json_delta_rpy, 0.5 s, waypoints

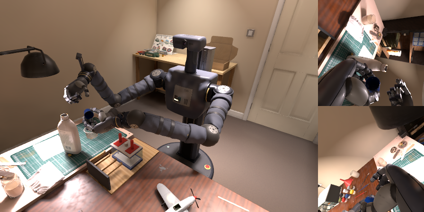R 661 -207 268, 29 93 -24, 89 -36 -28, 35, tips 15 12 125, 15 81 125, 6 44 74, -10 40 66, -22 39 60. L 660 -147 208, -6 -98 18, -66 17 73, 31, tips 16 -24 124, 21 -70 126, 4 -69 125, -12 -64 121, -27 -66 109. Base. Camera 995 459 593, -72 -52 -47, -60 80 4

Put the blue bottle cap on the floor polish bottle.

{"right": {"position": {"x": 0.0, "y": -0.1, "z": 0.0}, "thumb": {"thumb_x": 0.0, "thumb_y": -0.3, "thumb_z": 0.0}, "index": {"index_x": 0.1, "index_y": 0.4, "index_z": 0.0}, "middle": {"middle_x": 0.0, "middle_y": 0.1, "middle_z": -0.3}, "ring": {"ring_x": 0.0, "ring_y": 0.0, "ring_z": 0.1}, "little": {"little_x": 0.9, "little_y": 0.0, "little_z": -0.4}}, "left": {"position": {"x": 15.9, "y": 6.3, "z": 30.2}, "rotation": {"roll": -14.6, "pitch": 12.9, "yaw": 4.2}, "grip": 0.16, "thumb": {"thumb_x": 0.0, "thumb_y": -9.0, "thumb_z": -1.0}, "index": {"index_x": 0.1, "index_y": 7.1, "index_z": -1.0}, "middle": {"middle_x": 0.2, "middle_y": 2.5, "middle_z": -0.5}, "ring": {"ring_x": 0.0, "ring_y": 0.1, "ring_z": 0.0}, "little": {"little_x": 0.1, "little_y": 0.1, "little_z": 0.0}}}
